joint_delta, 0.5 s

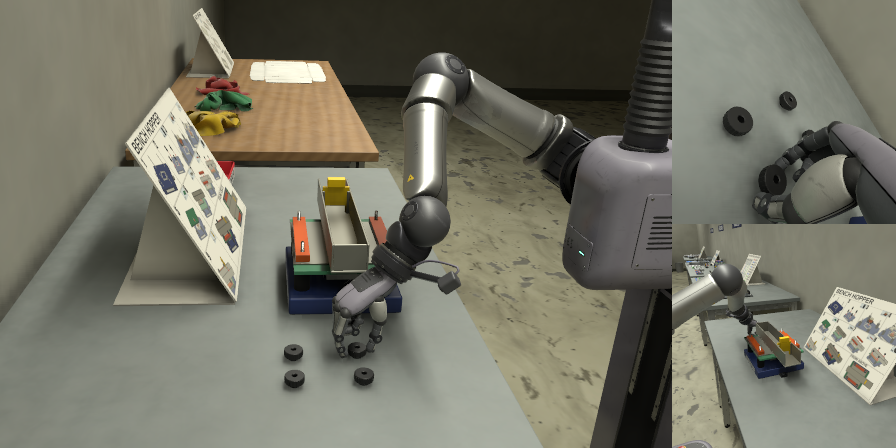R joints 121 8 55 105 -108 -49 93, 480 104 14, -1 0 -100, 97 25 -1, 16, tips 13 20 105, 13 60 105, 5 36 63, -9 34 56. Torso joints 635. Base. Camera 617 876 522, -12 -92 -38, -99 11 4

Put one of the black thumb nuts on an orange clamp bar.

R521508512502532493476484t501508499i500492499m500501500r500500499 B500500500
